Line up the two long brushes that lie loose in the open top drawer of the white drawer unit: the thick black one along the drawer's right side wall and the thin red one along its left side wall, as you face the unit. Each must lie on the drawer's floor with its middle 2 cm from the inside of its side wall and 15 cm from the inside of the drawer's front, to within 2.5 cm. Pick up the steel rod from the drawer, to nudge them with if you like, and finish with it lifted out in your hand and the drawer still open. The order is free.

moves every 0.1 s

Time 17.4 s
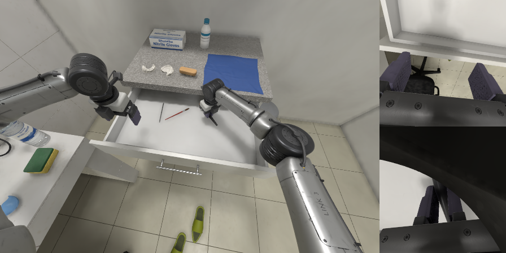C560 R526644353500600500587500549018e568587284 L441597314500600500598500482094e369562278

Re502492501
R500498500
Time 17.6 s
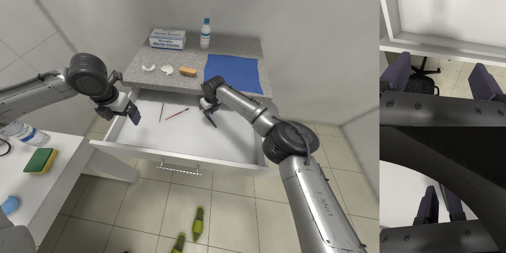C560 R526641353500600500587500550015e569585284 L441597314500600500598500482094e369562278

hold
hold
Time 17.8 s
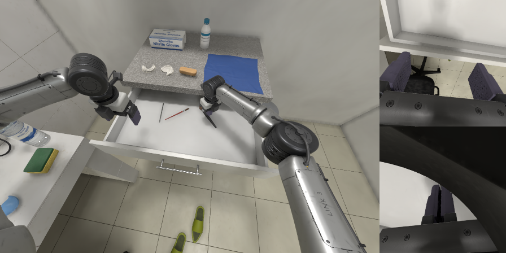C560 R526641353500600500587500549000e569585284 L441597314500600500598500482094e369562278

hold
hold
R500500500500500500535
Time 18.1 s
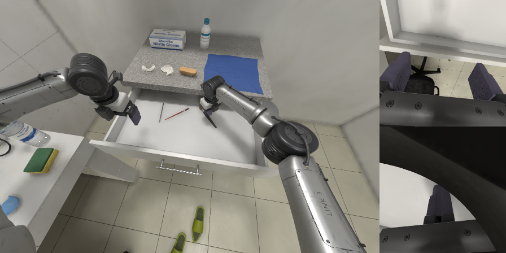C560 R526641353500600500587500549000e569585284 L441597314500600500598500482094e369562278

hold
hold
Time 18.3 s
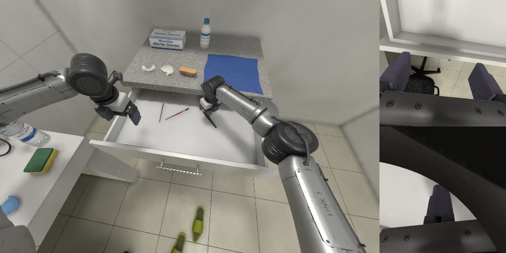C560 R526641353500600500587500549000e569585284 L441597314500600500598500482094e369562278

hold
hold
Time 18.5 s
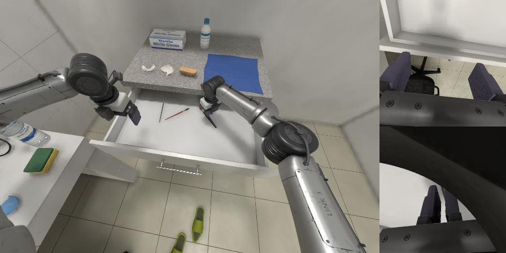C560 R526641353500600500587500549015e569585284 L441597314500600500598500482094e369562278

hold
hold
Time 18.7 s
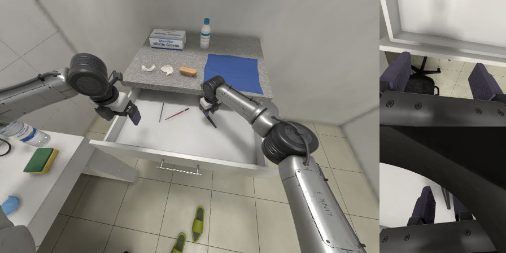C560 R526641353500600500587500549033e569585284 L441597314500600500598500482094e369562278

hold
R500501500
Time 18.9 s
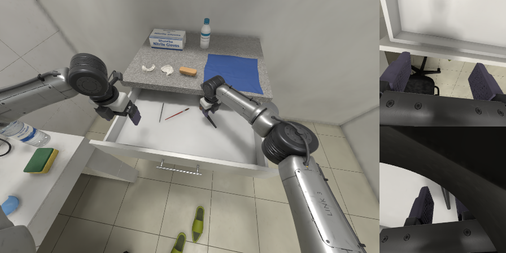C560 R526641353500600500587500549035e569585284 L441597314500600500598500482094e369562278

R500508501500501500500
R500516502
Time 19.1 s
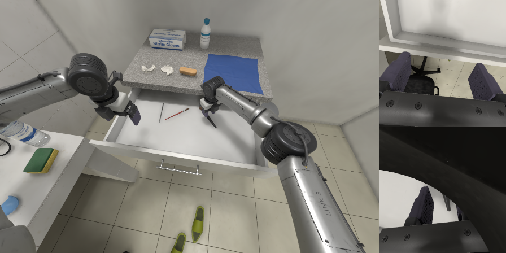C560 R526644353500600500587500549035e568585284 L441597314500600500598500482094e369562278

R500520501500501500500
R500518500500501500488
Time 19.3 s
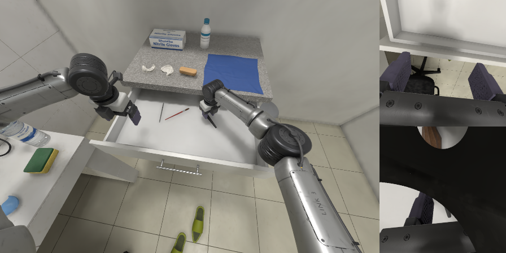C560 R526648354500600500588500548035e567588284 L441597314500600500598500482094e369562278

R500515500500501500500
R500512501
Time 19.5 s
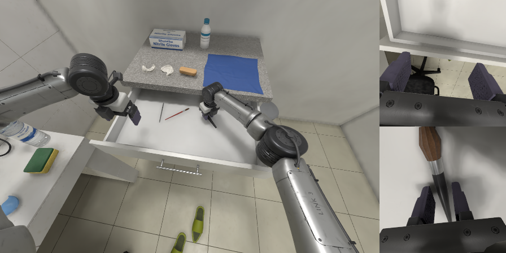C560 R526651354500600500588500548025e566590284 L441597314500600500598500482094e369562278

R500507501
hold
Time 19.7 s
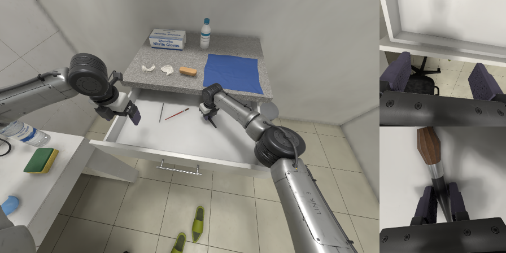C560 R526652354500600500588500548023e565591284 L441597314500600500598500482094e369562278

hold
R500500500500500500477
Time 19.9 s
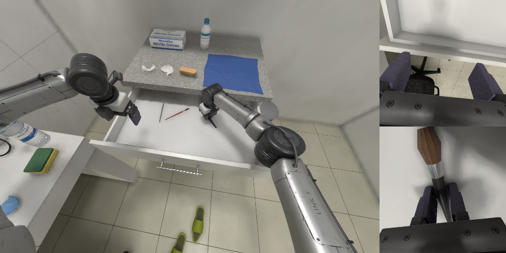C560 R526652354500600500588500548019e565591284 L441597314500600500598500482094e369562278

hold
hold
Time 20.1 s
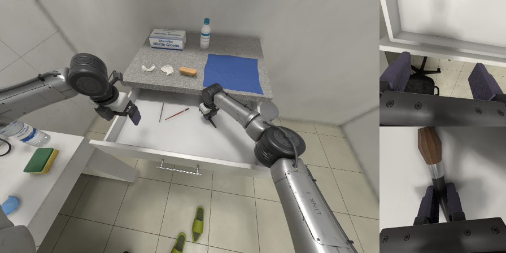C560 R526652354500600500588500548016e565591284 L441597314500600500598500482094e369562278

hold
R500495500
R500486500
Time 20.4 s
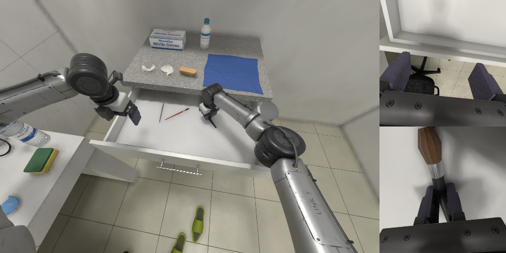C560 R526651354500600500588500548016e565590284 L441597314500600500598500482094e369562278

R500478500
R501475500
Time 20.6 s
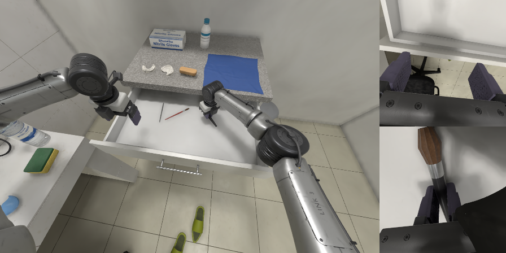C560 R526647354500600500588500548016e567588284 L441597314500600500598500482094e369562278

R501480500
R500490500
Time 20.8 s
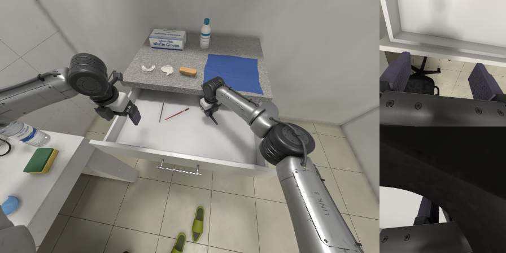C560 R526642354500600500588500548016e568586284 L441597314500600500598500482094e369562278

hold
hold
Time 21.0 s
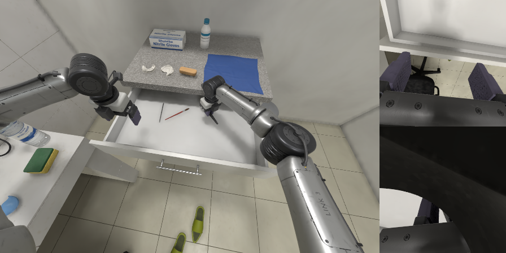C560 R526642354500600500588500548016e568586284 L441597314500600500598500482094e369562278

hold
R513498491500506498500e519495497
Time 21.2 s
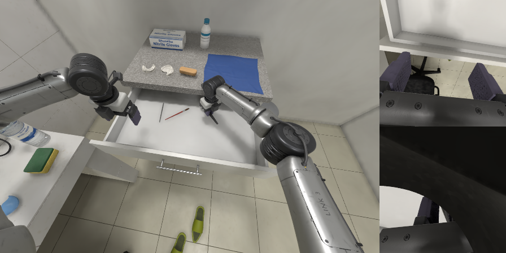C560 R526642354500600500588500548016e568586284 L441597314500600500598500482094e369562278

R527496482501511496500
R540495474501515495500
